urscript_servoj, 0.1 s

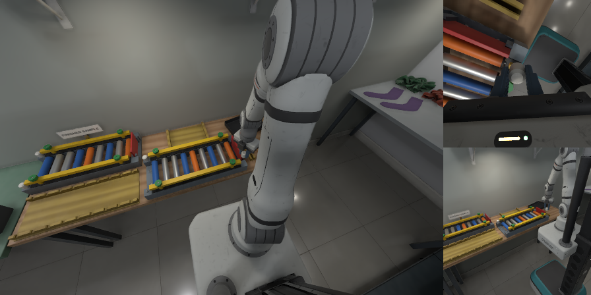R joints 16 12 140 -1 28 43, 375 -96 137, 0 -1 -100, -85 -53 1, 25. Torso joints 522. Base. Camera -5 129 740, 59 -17 -79, -28 -96 0
servoj([0.2870, 0.2143, 2.4380, -0.0226, 0.4888, 0.7495])
rq_move(196)
set_torso([0.522])
set_base([0.000, 0.000, 0.0000])

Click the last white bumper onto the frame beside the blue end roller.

servoj([0.1226, 0.1893, 2.4769, -0.0035, 0.4746, 0.9464])
rq_move(219)
set_base([0.000, 0.000, 0.0005])
